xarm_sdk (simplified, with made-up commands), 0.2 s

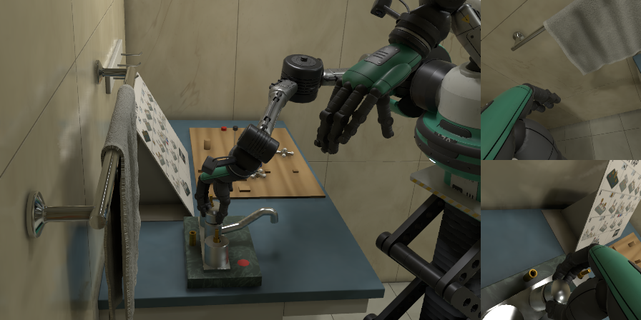R 621 -143 104, 0 -1 -100, 25 -97 1, 26, tips 16 26 124, 24 67 125, 6 68 125, -10 42 56, -22 42 51. L 561 206 402, 0 0 -100, -100 0 0, 96, tips 15 12 123, 21 -106 124, 4 -106 125, -13 -107 122, -28 -104 102. Base. Camera 1053 780 669, -43 -81 -39, -89 45 5
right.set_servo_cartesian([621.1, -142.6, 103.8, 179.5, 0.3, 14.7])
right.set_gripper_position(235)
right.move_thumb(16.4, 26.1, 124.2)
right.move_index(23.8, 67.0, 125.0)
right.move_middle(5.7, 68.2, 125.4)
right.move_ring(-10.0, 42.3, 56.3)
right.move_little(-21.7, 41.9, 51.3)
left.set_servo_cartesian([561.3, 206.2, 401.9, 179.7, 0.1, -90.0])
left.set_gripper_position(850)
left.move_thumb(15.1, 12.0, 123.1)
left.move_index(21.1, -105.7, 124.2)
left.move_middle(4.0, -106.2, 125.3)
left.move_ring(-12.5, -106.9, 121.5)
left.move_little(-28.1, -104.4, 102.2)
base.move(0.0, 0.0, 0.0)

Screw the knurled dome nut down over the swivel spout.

right.set_servo_cartesian([620.6, -143.2, 104.3, 179.5, 0.3, 17.0])
right.set_gripper_position(114)
right.move_thumb(16.5, 27.1, 123.7)
right.move_index(23.8, 66.5, 124.5)
right.move_middle(5.7, 67.7, 124.9)
right.move_ring(-10.2, 42.6, 55.9)
right.move_little(-21.1, 41.1, 51.9)
left.set_servo_cartesian([560.4, 206.0, 402.2, 179.8, 0.1, -90.0])
